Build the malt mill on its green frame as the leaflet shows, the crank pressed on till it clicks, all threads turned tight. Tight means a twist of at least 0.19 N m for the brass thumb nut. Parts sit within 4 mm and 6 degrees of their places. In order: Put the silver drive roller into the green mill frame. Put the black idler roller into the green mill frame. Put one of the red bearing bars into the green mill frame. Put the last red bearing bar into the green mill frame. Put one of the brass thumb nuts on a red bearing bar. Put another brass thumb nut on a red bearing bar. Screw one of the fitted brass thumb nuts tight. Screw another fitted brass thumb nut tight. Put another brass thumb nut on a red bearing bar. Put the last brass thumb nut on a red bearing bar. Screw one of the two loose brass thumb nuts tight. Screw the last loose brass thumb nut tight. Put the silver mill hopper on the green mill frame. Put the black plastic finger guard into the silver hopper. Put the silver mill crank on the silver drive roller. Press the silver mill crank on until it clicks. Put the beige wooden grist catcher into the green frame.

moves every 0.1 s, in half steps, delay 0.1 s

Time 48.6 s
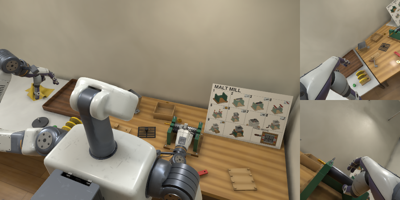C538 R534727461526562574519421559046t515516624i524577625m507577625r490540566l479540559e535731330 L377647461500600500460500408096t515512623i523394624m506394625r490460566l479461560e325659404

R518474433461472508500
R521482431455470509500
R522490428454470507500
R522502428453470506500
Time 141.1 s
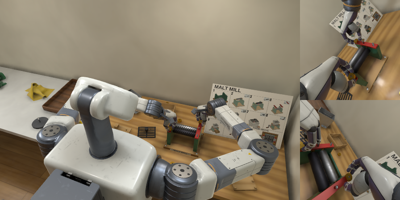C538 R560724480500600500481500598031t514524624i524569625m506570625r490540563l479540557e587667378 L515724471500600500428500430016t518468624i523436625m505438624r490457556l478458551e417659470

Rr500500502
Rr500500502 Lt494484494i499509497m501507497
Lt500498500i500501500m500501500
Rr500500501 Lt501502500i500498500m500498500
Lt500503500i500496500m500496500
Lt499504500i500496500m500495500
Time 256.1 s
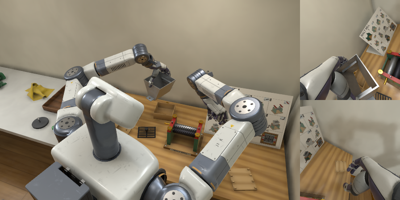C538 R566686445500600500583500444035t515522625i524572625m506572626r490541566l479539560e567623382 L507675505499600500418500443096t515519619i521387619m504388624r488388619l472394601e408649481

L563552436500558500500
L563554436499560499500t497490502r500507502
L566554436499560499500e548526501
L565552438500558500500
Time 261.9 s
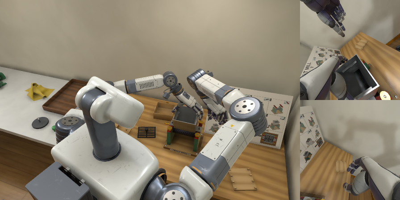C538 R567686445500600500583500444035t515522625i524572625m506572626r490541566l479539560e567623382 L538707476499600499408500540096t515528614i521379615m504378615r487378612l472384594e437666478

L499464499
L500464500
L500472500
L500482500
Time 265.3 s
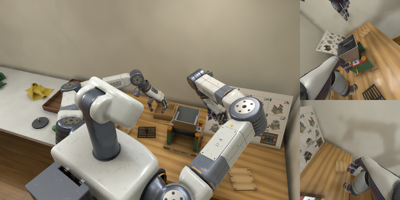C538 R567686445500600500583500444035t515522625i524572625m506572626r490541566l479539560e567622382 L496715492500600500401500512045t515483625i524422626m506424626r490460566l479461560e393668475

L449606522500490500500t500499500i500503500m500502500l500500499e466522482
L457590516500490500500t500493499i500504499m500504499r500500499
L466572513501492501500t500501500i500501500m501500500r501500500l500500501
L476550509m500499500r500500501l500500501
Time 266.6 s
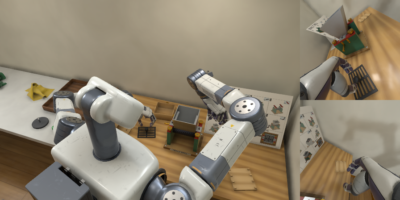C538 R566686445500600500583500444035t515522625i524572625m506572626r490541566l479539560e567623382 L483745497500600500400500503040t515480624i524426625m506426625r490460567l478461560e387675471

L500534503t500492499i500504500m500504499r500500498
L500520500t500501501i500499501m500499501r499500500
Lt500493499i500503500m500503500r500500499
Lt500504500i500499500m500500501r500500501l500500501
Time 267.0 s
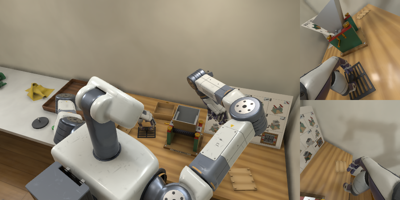C538 R567686445500600500583500444035t515522625i524572625m506572626r490541566l479539560e567623382 L483751497500600500400500503033t515476624i524428625m506428625r490460565l479461559e388677470

hold
Lt500498501i500504500m500505500
Lt500497501
Lt500496500m500506500
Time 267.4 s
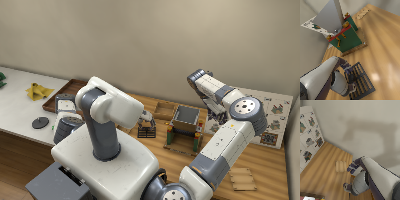C538 R566686445500600500583500444035t515522625i524572625m506572626r490541566l479539560e567623382 L483751497500600500400500503030t515475624i524430625m506431625r490460566l479461560e388677470

Lt500495500i500505500m500505500
Lt500495500m500505500
Li500505500m500505500
Lt500496500i500505500m500505500
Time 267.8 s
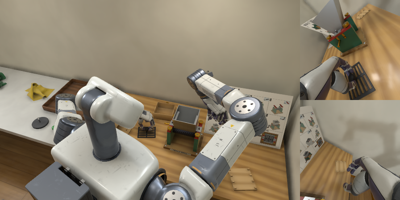C538 R566686445500600500583500444035t515522625i524572625m506572626r490541566l479539560e567623382 L483751497500600500400500503019t515470625i524436625m506437625r490460566l479461560e388677470

Lt499500500i500505500m500500499
Li500505500m500500499
Lt500493498i500501499m500504498l500500499
Lt501484496i499504498m500508498r500500497l500500498
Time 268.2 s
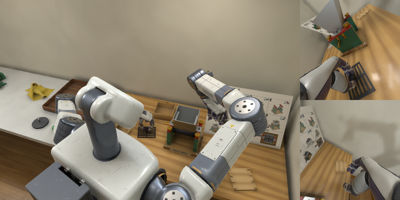C538 R567686445500600500583500444035t515522625i524572625m506572626r490541566l479539560e567623382 L483751497500600500400500503017t515471625i524440626m506438625r490460566l479461560e388677470

Lt502482495i499505498l501500497
Lt502484495m499508497r500500497
Li499506498r500500497l501499497
Lr500500497
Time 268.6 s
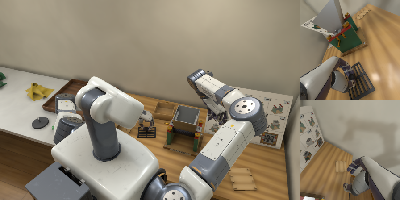C538 R566686445500600500583500444035t515522625i524572625m506572626r490541566l479539560e567623382 L483751497500600500400500503014t516468624i524439625m506439625r490460563l479461557e388677470

Lt501485495i498507497r500500497l500500498
Lt501484495m500509497r500500497l500500498
L500496500l500500498
L500476500t501483495i499508498r500499497l500499498
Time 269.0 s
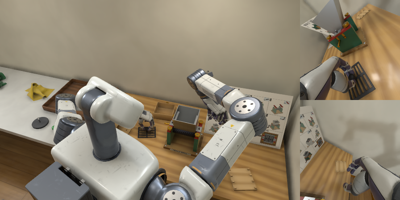C538 R567686445500600500583500444035t515522625i524572625m506572626r490541566l479539560e567623382 L483751497500600500400500503014t516468624i523439625m506440625r490460559l479460554e388677470

L500450500t501483494m500509496l500499498
L500418500
L500392500t501482494m499510495r499499499l500499499e484456507
L504374499l500499499e489452508
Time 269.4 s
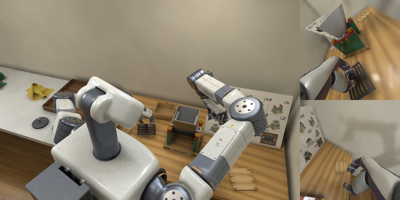C538 R567686445500600500583500444035t515522625i524572625m506572626r490541566l479539560e567623382 L483738497500600501400500503014t516468624i524439625m507440625r490459557l478459552e385671471

L510368496497502500500e498456510
L528366489497506500500t501480493i498509497m500510495r500498499
L547374483500508500500
L568382473500512500500
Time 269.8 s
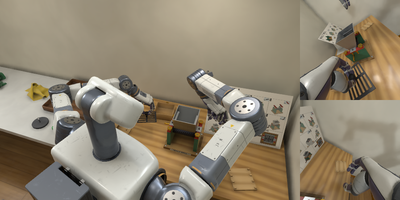C538 R566686445500600500583500444035t515522625i524572625m506572626r490541566l479539560e567623382 L487711495500600500400500506014t516468624i524439625m506440625r490458556l478458551e387663474

L581394469499514501500
L594402465499516501500e596472530
L601418461500518500500e601470525
L610444455500520500500
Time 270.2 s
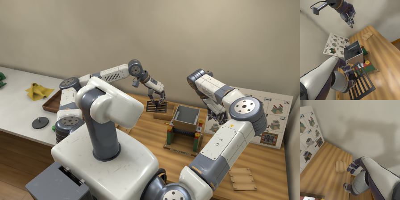C538 R567686445500600500583500444035t515522625i524572625m506572626r490541566l479539560e567622382 L504690489500600500401500516014t516468624i523439625m507440625r490457556l478458551e406658480

L618472453500520500500
L615498456500520500500
L603516462501518499500
L578530469501514499500
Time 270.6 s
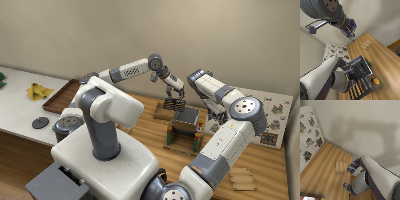C538 R567686445500600500583500444035t515522625i524572625m506572626r490541566l479539560e567622382 L528685480499600500405499530014t516468624i523439625m507440625r490457556l478458551e430657480

L556538477500510497500e550510491
L528538489e523512495
L509530497
L500518500500500500500
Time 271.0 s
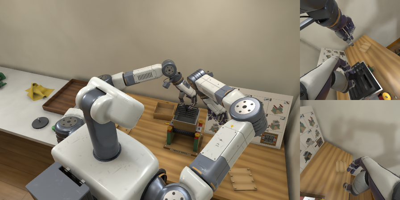C538 R567686445500600500583500444035t515522625i524572625m506572626r490541566l479539560e567623382 L538692476500600500407500536014t516468624i523439625m507440625r490457556l478458551e437660479

hold
hold
hold
hold
L500502500504502499500
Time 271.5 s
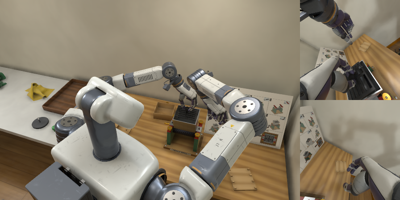C538 R567686445500600500583500444035t515522625i524572625m506572626r490541566l479539560e567623382 L538694476500600500407500536014t516468624i523439625m507440625r490457556l478458551e437661479

L499502499
L499502499504502499500
L499502499
L499504499504502499500
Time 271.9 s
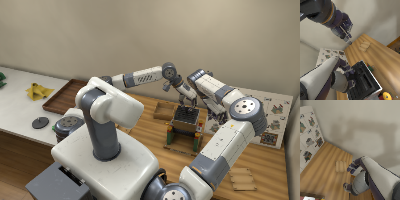C538 R567686445500600500583500444035t515522625i524572625m506572626r490541566l479539560e567623382 L538694476501600503407500537014t516468624i523439625m507440625r490457556l478458551e436661479

hold
L500502500504502499500
L500504500
L500508500
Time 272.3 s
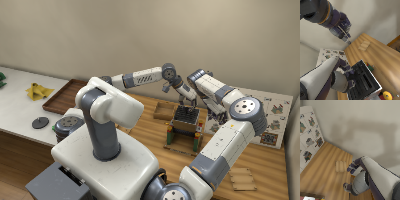C538 R567686445500600500583500444035t515522625i524572625m506572626r490541566l479539560e567623382 L538695476502600505408499538014t516468624i523439625m507440625r490457556l478458551e436661479

L500510500501500499500
L500510500
L499510499
L499512499
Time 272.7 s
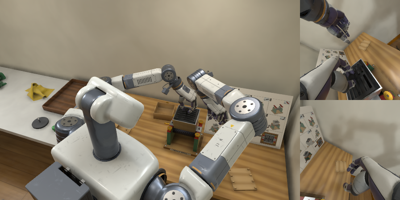C538 R567686445500600500583500444035t515522625i524572625m506572626r490541566l479539560e567623382 L538697476502600506408500538014t516468624i523439625m507440625r490457556l478458551e435662479

L500512500m499511495
L500512500
L500510500
L500510500
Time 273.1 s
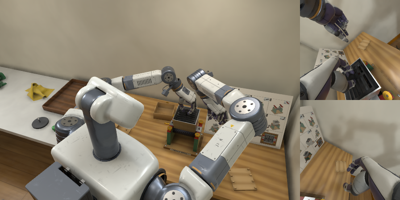C538 R567686445500600500583500444035t515522625i524572625m506572626r490541566l479539560e567623382 L538699475502600506408500538014t516468624i523439625m506440625r490457556l478458551e435663479

L500510500
L500512500
L500512500
L499512501
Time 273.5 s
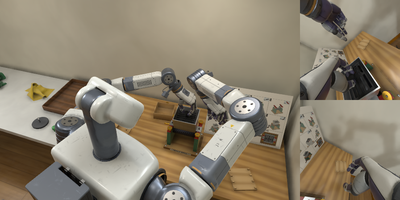C538 R566686445500600500583500444035t515522625i524572625m506572626r490541566l479539560e567623382 L538701475502600506408500538014t516468624i523439625m506440625r490457556l478458551e435665479

L500510500t500481494
L500510500
L500508500
L500500500
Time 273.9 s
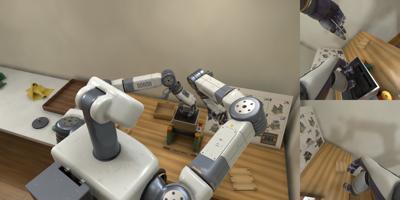C538 R566686445500600500583500444035t515522625i524572625m506572626r490541566l479539560e567623382 L538703476502600506408500538014t515468624i523440625m506440625r490457556l478458551e435665479

hold
hold
hold
hold
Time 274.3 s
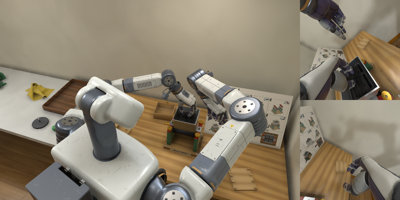C538 R566686445500600500583500444035t515522625i524572625m506572626r490541566l479539560e567623382 L538703476502600506408500538014t515468624i523440625m506440625r490457556l478458551e435665479

hold
Lt500481494i499508497
Lt500491498i500504499m500505498
Lt500501500i500499500m500499500
Lt500502500i500497500m500498500
Lt500504500i499495500m500496500
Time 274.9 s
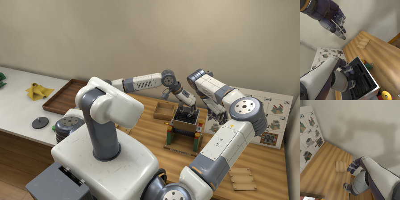C538 R566686445500600500583500444035t515522625i524572625m506572626r490541566l479539560e567623382 L538703476502600506408500538017t515471625i524438625m506438625r490457556l478458551e435665479

Lt500510500i500489500m500489500r500502502l500501502
Lm500489500r500501504l500501503
Lt500505499m500493500r500503504l501502506
Lr500501506l500501504
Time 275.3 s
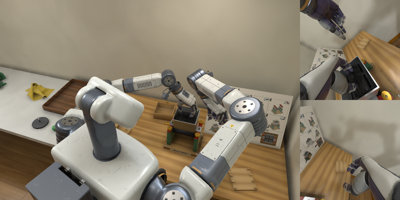C538 R567686445500600500583500444035t515522625i524572625m506572626r490541566l479539560e567623382 L538703476502600506408500538037t515479625i524428625m506427625r490459559l478460554e435665479

Lt500499500r500500504l500500503
Lr500500504l500500502
hold
Lr500500502
L500486500l501500501
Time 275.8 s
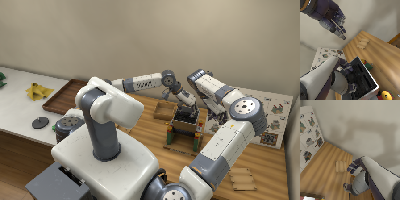C538 R567686445500600500583500444035t515522625i524572625m506572626r490541566l479539560e567623382 L538703476502600506408500538036t515479625i524427625m506427625r490460565l478460558e435665479

L499466501r500500501
L477450505500504500500
L445450509497508500500l500501501
L409456515496512499500
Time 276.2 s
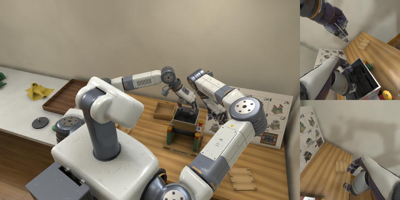C538 R567686445500600500583500444035t515522625i524572625m506572626r490541566l479539560e567623382 L535696476502600506408500540036t515478625i524427625m506427625r490460566l479460559e431662480

L384464520496514499500
L371470522494516497500e391492502
L369472520493518498500
L368480521494520500500
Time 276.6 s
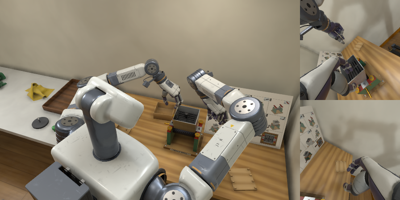C538 R566686445500600500583500444035t515522625i524572625m506572626r490541566l479539560e567623382 L511688480505600502413503549036t515478625i524427625m506427625r490460566l478461560e409661480

L368488521494520500500
L369504523493518498500
L369524523493518498500
L377548522494518500500e410498464
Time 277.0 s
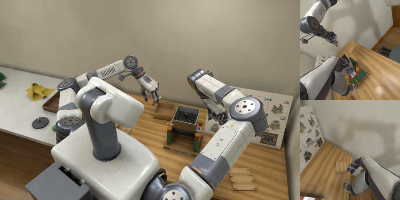C538 R567686445500600500583500444035t515522625i524572625m506572626r490541566l479539560e567623382 L484687484506600498420507560036t515478625i524427625m506427625r490460566l478461560e388662475

L388568519496516501500
L396586519496514501500
L405594517494514500500
L408598517494512500500
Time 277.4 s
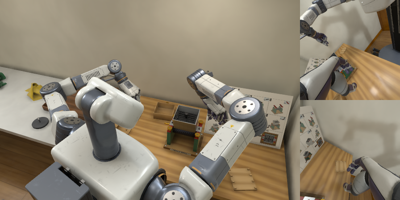C538 R567686445500600500583500444035t515522625i524572625m506572626r490541566l479539560e567623382 L461702488506600494427509568036t515478625i524427625m506427625r490460566l478461560e373662467

L409598515496512501500
L406598515496512501500
L409596515496514501500
L416590514497512500500
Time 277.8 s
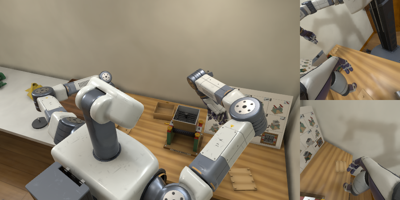C538 R566686445500600500583500444035t515522625i524572625m506572626r490541566l479539560e567623382 L442722490506599490434512574036t515478625i524427625m506427625r490460566l478461560e367663463

L423584513497512500500
L433570511499510501500
L449556510499508501500e506506503
L462542506e503506500
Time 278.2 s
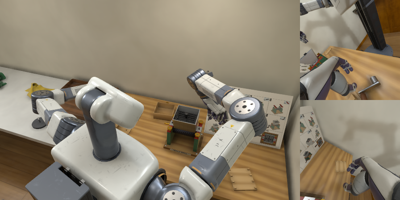C538 R566686445500600500583500444035t515522625i524572625m506572626r490541566l479539560e567623382 L427738493505599487440513579036t515478625i524427625m506427625r490460566l478461560e367666462

L474528505500504500500e503506500
L483518503
L493508501
hold
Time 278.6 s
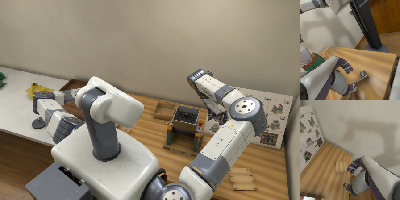C538 R566686445500600500583500444035t515522625i524572625m506572626r490541566l479539560e567623382 L422743494505599487441514580036t515478625i524427625m506427625r490460566l478461560e367667462

hold
L500502500t500498500m500501500
L500516500t500495500i500504500m500505500
L501532499503498500500
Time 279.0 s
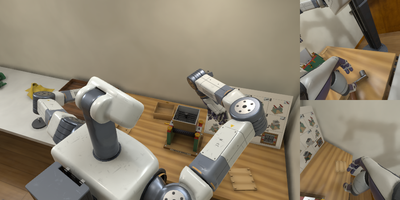C538 R566686445500600500583500444035t515522625i524572625m506572626r490541566l479539560e567623382 L422745494505599487441513580033t515477625i524428625m506429625r490460566l478461560e368667462

L501542499i500504500
L501544501t500495499
L500536500t500499500i500499500
L500524500t500501500i500501500
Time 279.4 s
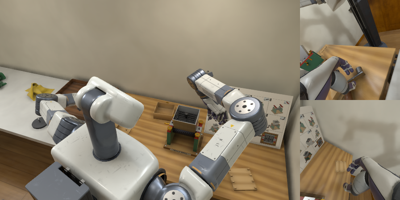C538 R566686445500600500583500444035t515522625i524572625m506572626r490541566l479539560e567623382 L422753494505599488441513580025t515472624i524432625m506432625r490460566l478461560e370671462

L500512500
L500506500
hold
L500500500
